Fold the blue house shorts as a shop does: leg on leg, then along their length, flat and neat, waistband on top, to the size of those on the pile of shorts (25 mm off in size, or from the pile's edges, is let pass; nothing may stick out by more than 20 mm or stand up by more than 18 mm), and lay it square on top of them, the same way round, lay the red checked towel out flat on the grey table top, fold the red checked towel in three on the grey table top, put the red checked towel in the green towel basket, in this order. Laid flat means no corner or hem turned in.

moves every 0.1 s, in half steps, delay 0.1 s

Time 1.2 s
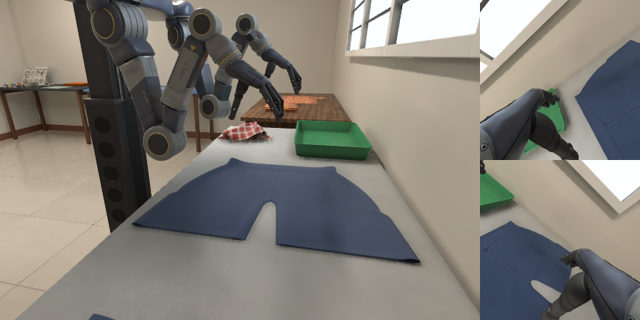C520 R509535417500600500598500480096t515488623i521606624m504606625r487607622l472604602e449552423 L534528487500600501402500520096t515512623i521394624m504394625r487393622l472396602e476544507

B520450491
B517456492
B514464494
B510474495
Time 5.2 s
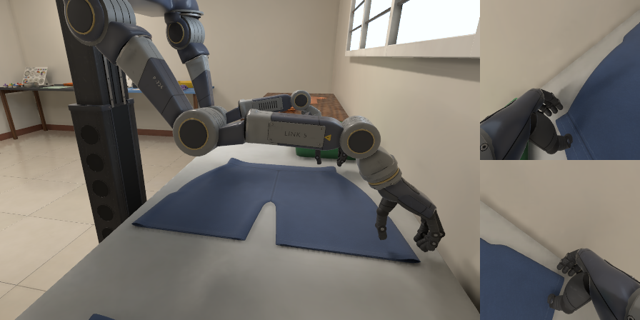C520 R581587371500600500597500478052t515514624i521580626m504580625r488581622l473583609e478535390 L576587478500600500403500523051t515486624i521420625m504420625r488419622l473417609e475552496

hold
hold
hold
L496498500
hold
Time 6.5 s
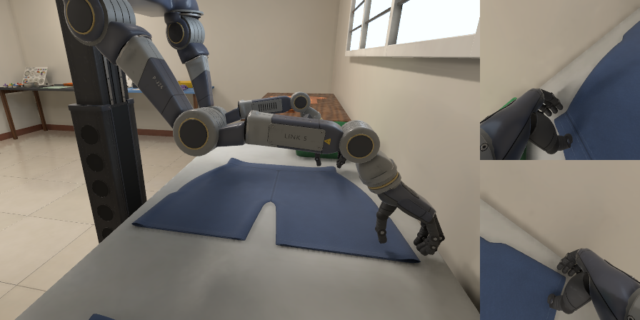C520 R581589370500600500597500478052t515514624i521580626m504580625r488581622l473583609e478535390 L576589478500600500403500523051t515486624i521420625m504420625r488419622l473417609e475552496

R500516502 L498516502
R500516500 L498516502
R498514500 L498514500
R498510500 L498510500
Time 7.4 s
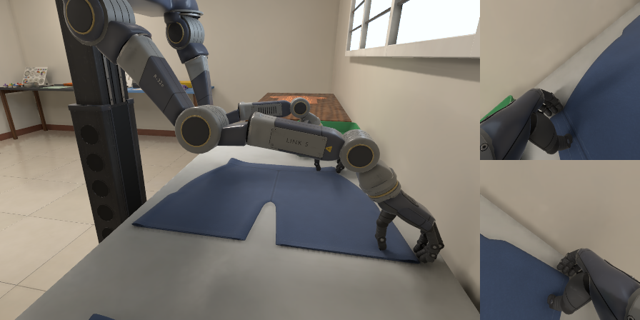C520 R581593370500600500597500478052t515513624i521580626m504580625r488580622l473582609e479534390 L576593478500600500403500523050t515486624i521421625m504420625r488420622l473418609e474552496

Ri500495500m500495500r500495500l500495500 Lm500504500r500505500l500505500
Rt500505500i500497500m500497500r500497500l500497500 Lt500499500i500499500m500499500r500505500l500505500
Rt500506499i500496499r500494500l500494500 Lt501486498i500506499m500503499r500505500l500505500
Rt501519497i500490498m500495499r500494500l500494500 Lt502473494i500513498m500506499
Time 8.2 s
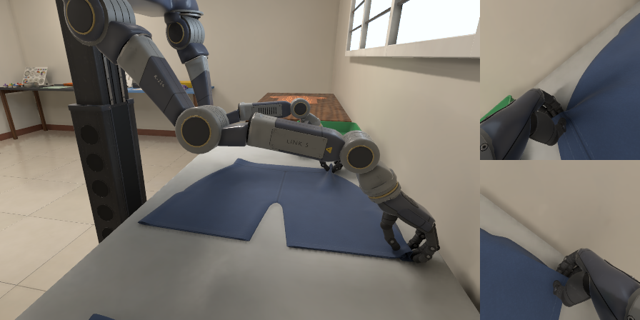C520 R581593370500600500597500478007t517541619i521560623m504566623r488568622l472570609e479534390 L576593478500600500403500523005t517456618i520438623m504433623r488431622l472429609e474552496

Rt500504499i500495499m500495500r500494500l500494500 Lt500498500i500507499r500507500l500507500
Rt499499502i500497500r500495500l500495500 Lt499502502i500505500m500503501r500506500l500506500
Rt499495503i500499501m500499501r500496500l500496500 Lt498505503i500503500m500501501r500505500l500505500
Rt499494503r500496500l500496500 Lt498507503i500502500
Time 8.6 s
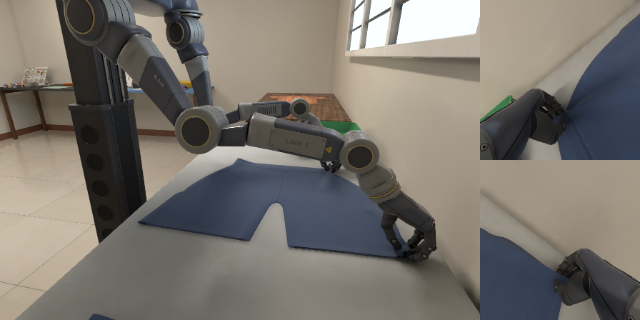C520 R581593370500600500597500478004t516541620i521559624m504562624r488561622l472563609e479534390 L576593478500600500403500523005t517459621i521439624m504438624r488439622l472437609e474552496

Rt499493503i500500501 Lt499506502i500501500r500503500l500503500
Rt499494502r500497500l500497500 Lt499505502
Rm500499501 Lr500502500
Rt499495502r500498500l500498500 Lt499504501i500500501
Rt499495502 Lm500500501l500501500
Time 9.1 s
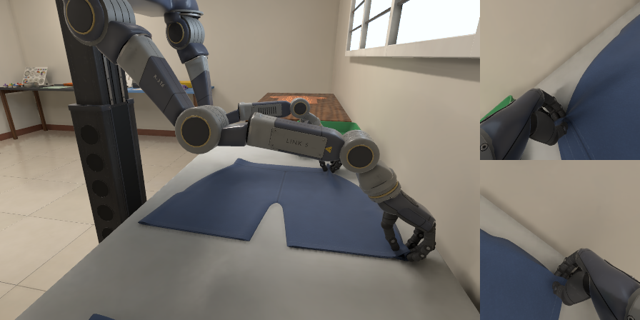C520 R581593370500600500597500477008t516536623i521559625m504561625r488556622l472558609e479534390 L576593478500600500403500523011t516465623i521439625m504438624r488442622l472440609e474552496

Rt499499501i500498500m500499500r500499500 Lt500499500i500502500m500501500r500501500
Rt500505499i500495499m500497499r500498500l500499500 Lt501492498i500505498m500503499
Rt500506498i500495499 Lt501487496i500508497m500505499r500501500
Rt500504499m500497499l500498500 Lt501489497r500501500l500501500
Rt500501500i500499500m500499500r500499500 Lt500493498i499505499r500501500
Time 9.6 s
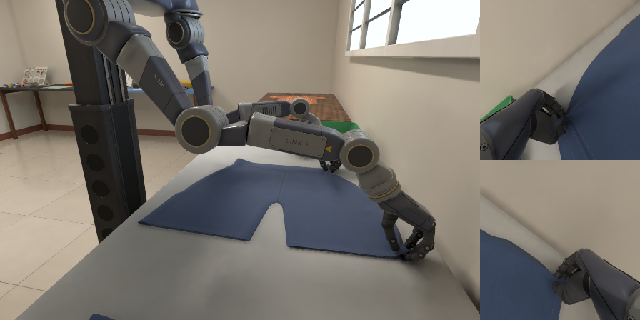C520 R581593370500600500597500477003t516539622i521556624m504558624r488555622l472557609e479534390 L576593478500600500403500523004t516460622i521442624m504440624r488443622l472441609e474552496

Rt499498501r500499500 Lt500495499r500502500l500501500
Rt499497501i500501500l500499500 Lt500498499i499504499l500502500
Rr500499500 Lt500499500i500503499m500501500r500502500
Rt499497501 Lt500501500i500502499
Li500502500
Rt500506498i500495499m500497499 Lt500491497i500507498m500503499
Rt502518493i500489496m500494498 Lt502479491i499513495m500506497
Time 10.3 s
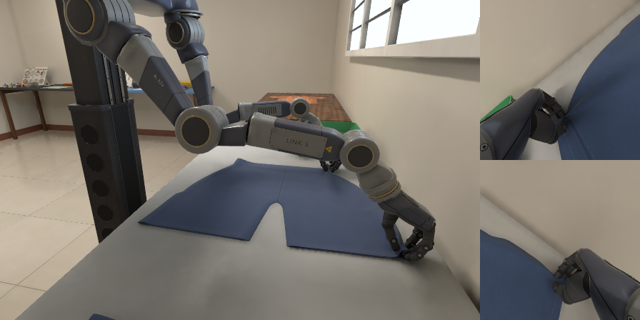C520 R581593370500600500597500477004t516538623i521556624m504558624r488553622l472555609e479534390 L576593478500600500403500523005t516462623i521442625m504441625r488445622l472444609e474552496

Rt503529485i499483493m500491496 Lt503471485i499518492m500509496
Rr500499500l501499500
Rt503527486i499483493m501493497r500498500 Lt504472486
Rt504527486l500498500 Lr500501500l500501500
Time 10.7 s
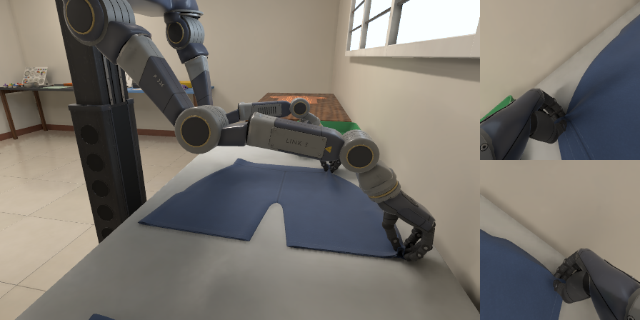C520 R581593370500600500597500478000t516542622i520555624m504554623r488553622l472555609e479534390 L576593478500600500403500523001t516459622i520442625m503443624r488446622l472444609e474552496

Rt503527486r500498500l500498500 Li500519493m501508497r500502500
Rt503527486i495483493m500492497r500498500l500498500 Lt504472485i500520492m501509496l501502500
Rl500498500 Lt503472485
Rm500491496 Lt502472485m501509496r500502500l500502500
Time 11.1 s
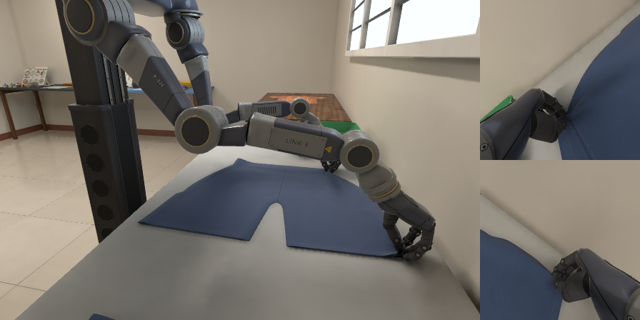C520 R581593370500600500597500477000t517545621i529552624m504555624r488550622l472553609e479534390 L576593478500600500403500523000t517458622i527443625m504444624r488447622l472445609e474552496

Rm501490496r500498499l500498500
Rt503526486 Li491516493m501510496l500501500
hold
R494496500i491485493 L498498502t503473486
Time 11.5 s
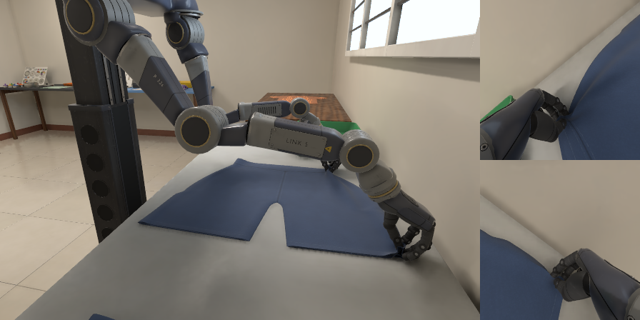C520 R581593370500600500597500477000t517545621i529552625m504554624r488549621l472550609e479534390 L576593478500600500403500523000t515456621i526444625m504443625r488449622l472447609e474552496

R488480503500500498500 L494490502500500498500i494519492
R482464503 L490480505500498496500
R476454505498500496500i491484493m500490496 L486474505498500496500t505473485i496521491m500511495r500501499l500501500
R472450508498500496500 L482472505498500496500t505473485
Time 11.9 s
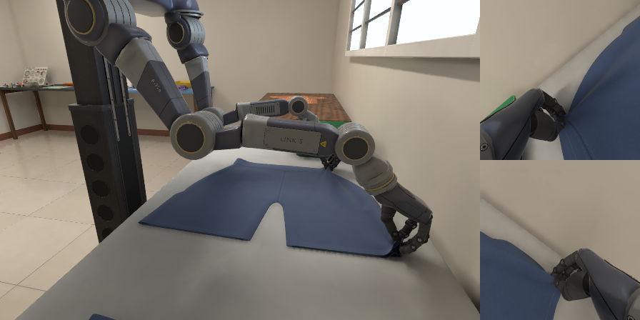C520 R578586371502600499597498477000t516546621i528551625m504554625r488548621l472550609e474539391 L574589478502600499403502523000t513455621i520442626m504443625r488449622l472447609e472553497

R469450510500500496500t503526485m501489495r500499500l500499500 L480472505500500496500
R464448508500500496500t504527485 L480470505500500496500i502523490
R460448508500500496500 L478470505500500496500
R460446508500500496500m500489495 L476470505498500494500
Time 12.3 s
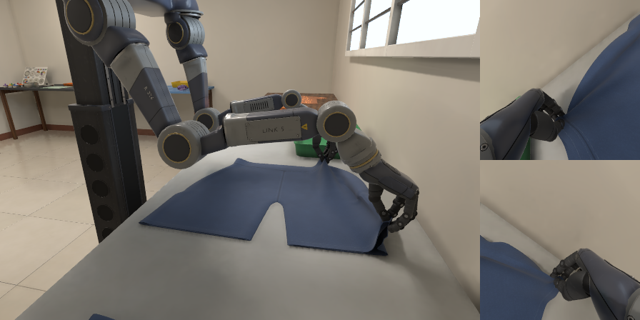C520 R571575373506600499597494477000t516546622i528551625m505554625r488548621l472549609e467544392 L570583479505600499403506522000t514455622i522442626m503443625r488450621l472448609e468554499

R459446510498498496500i491484492 L474472505498500494500m502512495
R455448511498498496500 L472472508500500496500r500501500l500501500
R453450511500500494500 L472472508500500496500
R453450511500500494500i494481491 L472472508498500494500
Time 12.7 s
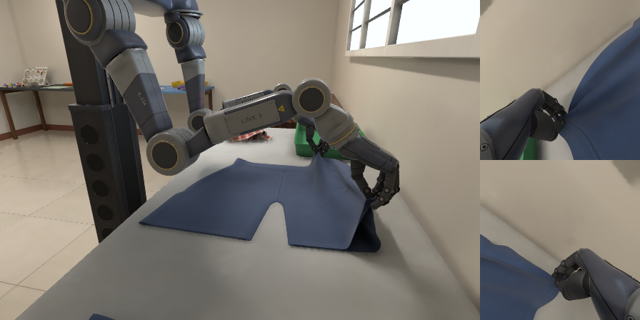C520 R561564375510599498597490478000t514546621i524552625m504555626r488547621l472549609e461548394 L564577481510600498403510522000t515455622i523443626m503443626r488450621l472448609e463555501

R453450511500500496500 L472472506498500494500
R451450511498500496500 L470474508500500494500
R449452511498500494500t506527485 L470474508500500494500
R449454513500500494500 L468474508498500494500
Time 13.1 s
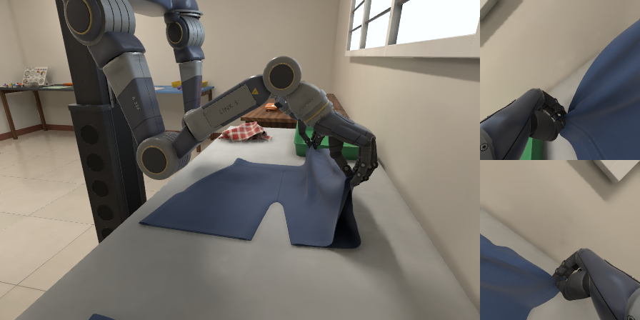C520 R550553377515599496596485478000t513546621i523552626m504555626r488547621l472549609e455551396 L559571482515599497404515522000t515455622i523443626m504443626r488451621l472449609e457556505

R449454513500500496500 L468476508498500496500
R447456513500500496500m501487494 L468476508498500496500
R447458513500500496500 L468476508498500494500
R445458513498498496500 L468478508500500494500
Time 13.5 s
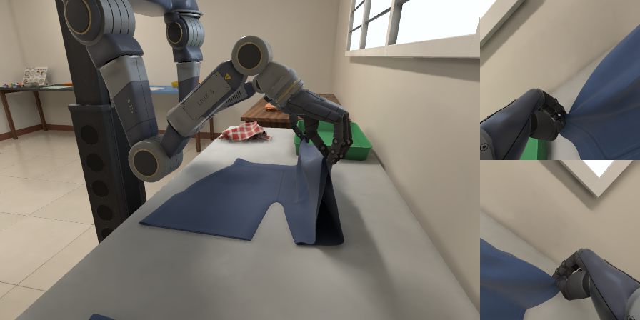C520 R539543380519598496596481478000t513546622i523553626m503555626r488547621l472549609e451553397 L552566484519598495404519522000t515455622i523443626m504443626r488451621l472449609e450557509

R445460511498498496500i496480490 L468478508500500496500
R447464511500500494500 L468480508500502496500
R447466513 L468480508498502496500
R447468513500500496500 L468482508498500496500
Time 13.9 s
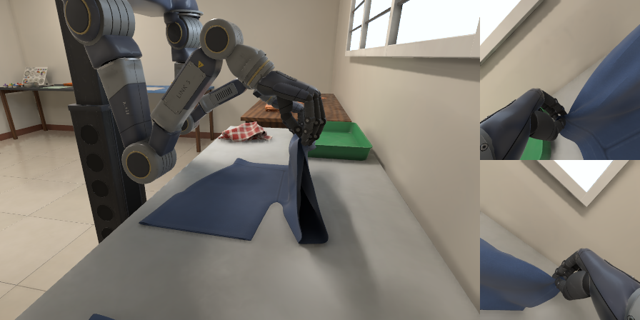C520 R527535383522597495595477478000t513546622i523552626m503555626r488547621l472549609e447554399 L545561485522597495405523522000t515455622i523443626m504443626r488451621l472449609e444556512

R449472511 L470486508500500496500
R453478511500500498500 L472488506500500496500
R457482510498500498500 L474490505
R466488508498500498500 L478492505500500498500t505473485
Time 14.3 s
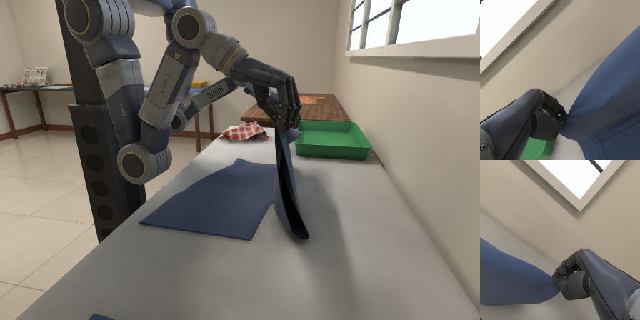C520 R517530385525597494594474478000t513546622i523552626m503555626r488547621l472549609e444555400 L539559486525597494406525522000t515455622i524443626m504443626r488451621l472449609e438555516

R482494503
hold
hold
hold
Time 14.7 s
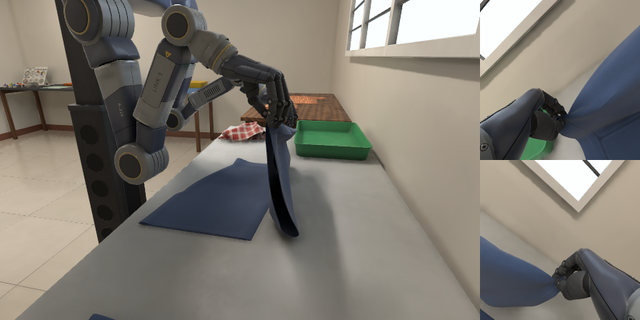C520 R515530386525597494594474478000t513546622i523552626m503554626r488547621l472549609e443555400 L538558487525597494406526522000t515455622i524443626m504443626r488451621l472449609e437555517

hold
hold
L496500502
hold
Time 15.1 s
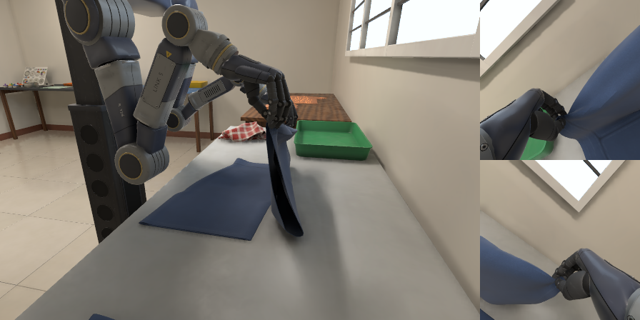C520 R515530386525597494594474478000t513546622i523552626m503554626r488547621l472549609e443555400 L538558487525597494406526522000t515455622i524443626m504443626r488451621l472449609e437555517

L498500502
hold
hold
hold
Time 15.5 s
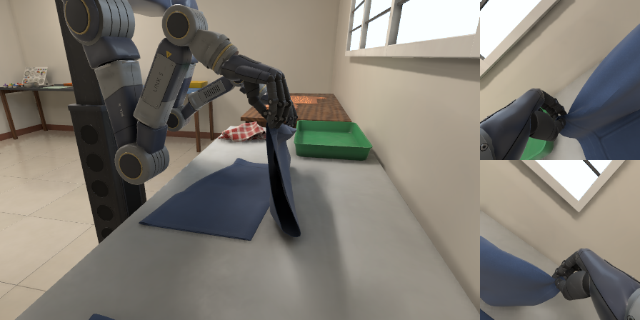C520 R515530386525597494594474478000t513546622i523552626m503554626r488547621l472549609e443555400 L538559487525597494406526522000t515455622i524443626m504443626r488451621l472449609e437555517

hold
hold
hold
hold
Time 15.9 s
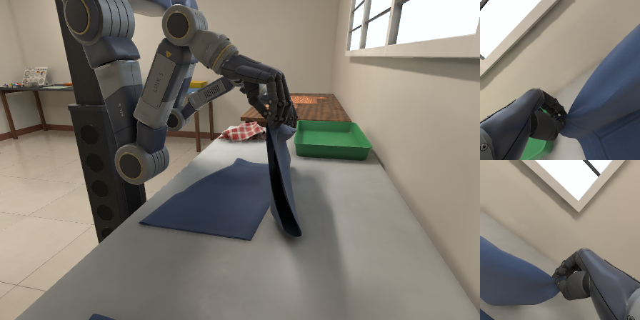C520 R515530386525597494594474478000t513546622i523552626m503554626r488547621l472549609e443555400 L538559487525597494406526522000t515455622i524443626m504443626r488451621l472449609e437555517

hold
hold
hold
R500498500 L500498500
L502498500 B499500500
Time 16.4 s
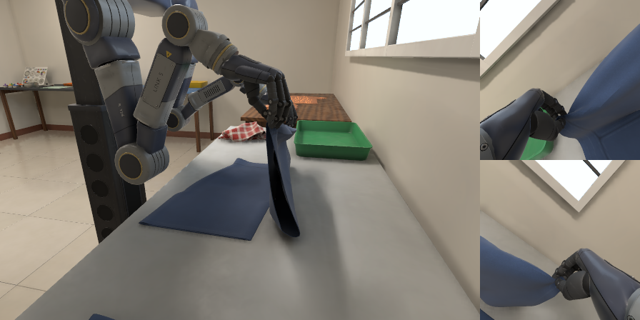C520 R515530386525597494594474478000t513546622i523552626m503554626r488547621l472549609e443555400 L538558487525597494406526522000t515455622i524443626m504443626r488451621l472449609e437555517

R502498500 L504500500 B498500500
R504498500 L504500500 B496500500
R506498500 L506498500 B495500500
R508498498 L508498500 B494500500
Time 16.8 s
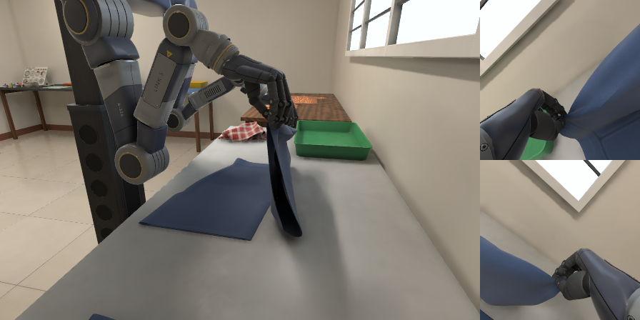C520 R515530386525597494594474478000t513546622i523552626m503554626r488547621l472549609e442555400 L538558487525597494406526522000t515455622i524443626m504443626r488451621l472449609e437555517

R512498497 L510500499 B493500500
R514498497 L514500499 B492500500
R514498497 L516498497 B491500500
R516498497 L516498497 B490499500
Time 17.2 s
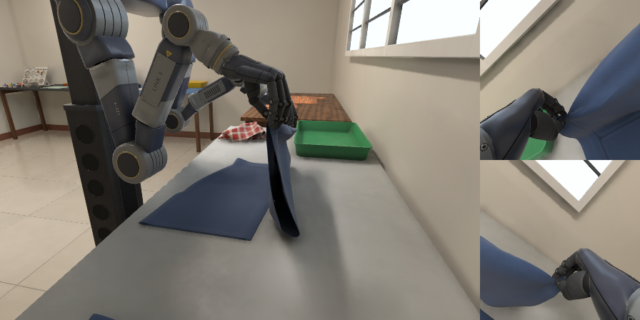C520 R515530386525597494594474478000t513546622i523552626m503555626r488547621l472549609e441554400 L538559487525597494406526522000t515455622i524443626m504443626r488451621l472449609e437556515

R518498495 L518498497 B490499500
R520498495 L520498495 B489500500
R522500495 L524500497 B488500500
R524498497 L524498499 B487500500
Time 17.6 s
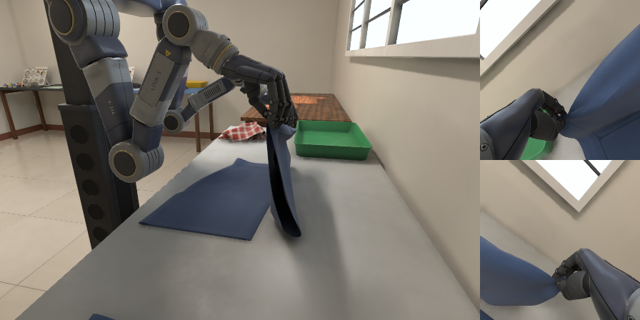C520 R515530386525597494594474478000t513546622i523552626m503555626r488547621l472549609e439553400 L538559487525597494406526522000t515455622i524443626m504443626r488451621l472449609e437556513

R524498495 L524498497 B486500500
R524498495 L526498495 B485499500
R526496495 L526498495 B485499500
R528498492 L528498494 B485500500
